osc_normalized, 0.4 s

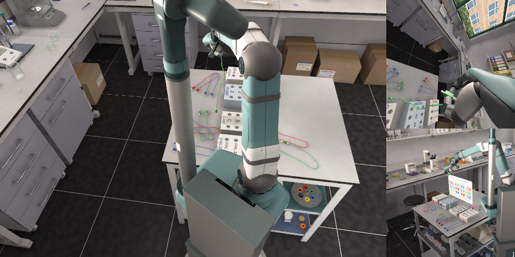R 440 453 486, 42 -7 -91, 17 99 0, 2, tips 20 34 107, 19 56 108, 6 46 62. Base. Camera -366 -159 1173, 46 45 -76, 66 -75 -5

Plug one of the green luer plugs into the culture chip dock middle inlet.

[0.161, 0.522, -0.156, 0.033, -0.307, 0.284, 1.00, 0.000, 0.000, 0.000, 0.000, 0.000, 0.000, 0.000, 0.000, 0.000, 0.000, 0.000, 0.000]
